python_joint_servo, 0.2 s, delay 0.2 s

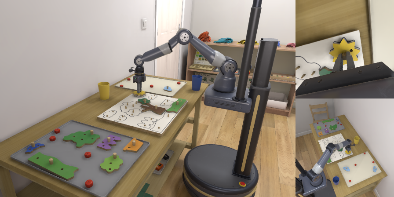R joints -24 63 51 0 66 -158, 615 247 875, 0 1 -100, 3 -100 -1, 13. Torso joints 514. Base. Camera -90 1579 1449, 40 -83 -39, -90 -43 1
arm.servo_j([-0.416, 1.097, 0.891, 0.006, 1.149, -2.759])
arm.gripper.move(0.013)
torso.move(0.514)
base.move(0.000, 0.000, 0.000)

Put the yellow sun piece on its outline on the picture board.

arm.servo_j([-0.415, 1.109, 0.897, 0.006, 1.130, -2.760])
arm.gripper.move(0.000)
